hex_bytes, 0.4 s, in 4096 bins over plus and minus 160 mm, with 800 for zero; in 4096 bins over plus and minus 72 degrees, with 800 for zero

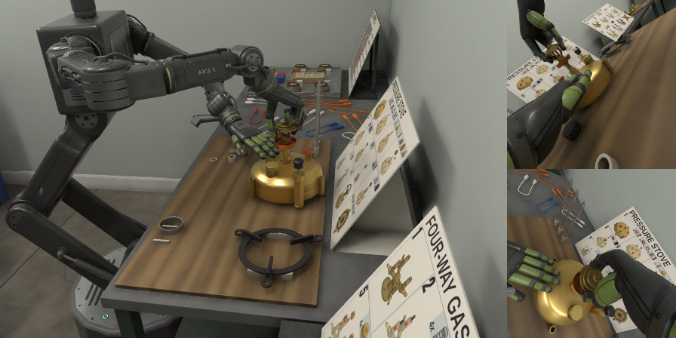R 55 426 1011, 0 100 0, 90 0 44, 36, tips 14 20 124, 24 75 125, 6 68 123, -10 40 58, -21 39 53. L -36 574 1117, 24 91 -33, -52 41 74, 30, tips 55 -104 74, 27 -144 96, 4 -154 101, -18 -145 97, -40 -123 85. Base. Camera 601, -3 46 89, 100 5 0

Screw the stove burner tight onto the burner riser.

800800800800801C2DC7A80080080080080080080080080080180A7EE7F980E7F18028037FC800800800D7280080080080280380E800800800800800800800800800800800800
